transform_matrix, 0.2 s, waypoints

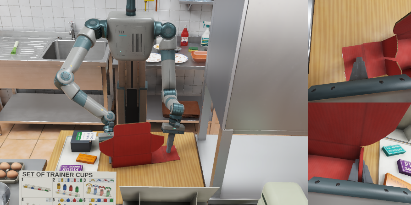R 735 -79 31, 78 15 -61, 18 -98 0, 9. L 636 245 32, 27 -15 -95, 18 -96 21, 0. Base. Camera 2089 94 1264, -85 3 -53, 2 100 3
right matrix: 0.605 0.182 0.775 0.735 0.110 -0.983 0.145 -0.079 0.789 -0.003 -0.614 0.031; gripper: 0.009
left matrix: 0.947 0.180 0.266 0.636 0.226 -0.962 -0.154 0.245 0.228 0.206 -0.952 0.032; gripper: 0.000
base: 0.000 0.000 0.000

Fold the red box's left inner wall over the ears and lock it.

right matrix: 0.602 0.181 0.777 0.735 0.100 -0.983 0.152 -0.080 0.792 -0.014 -0.611 0.031; gripper: 0.000
left matrix: 0.945 0.176 0.274 0.649 0.222 -0.964 -0.146 0.304 0.239 0.199 -0.950 0.032
